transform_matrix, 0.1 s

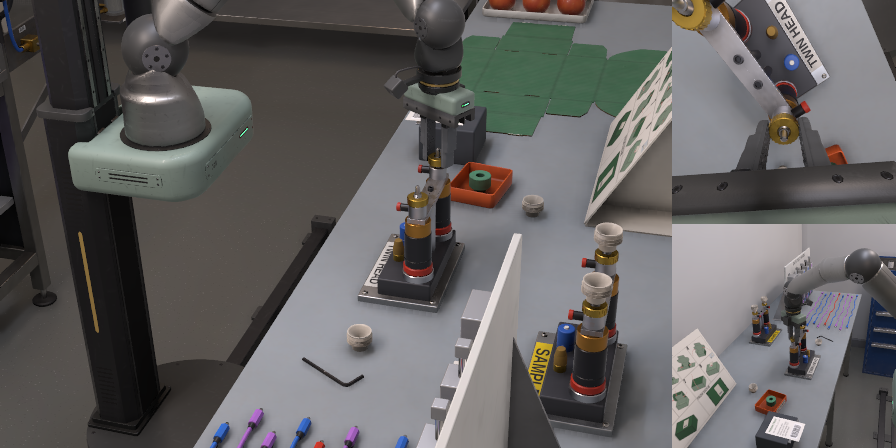R 565 -78 189, 0 0 -100, -87 50 0, 29. Base. Camera 940 -1644 999, -29 82 -50, 95 31 -4
matrix: -0.500 -0.866 -0.001 0.565 -0.866 0.500 0.002 -0.078 -0.002 0.002 -1.000 0.189; gripper: 0.029
base: 0.000 0.000 0.000

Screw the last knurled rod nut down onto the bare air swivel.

matrix: -0.862 -0.507 0.001 0.565 -0.507 0.862 0.002 -0.078 -0.002 0.002 -1.000 0.188; gripper: 0.000
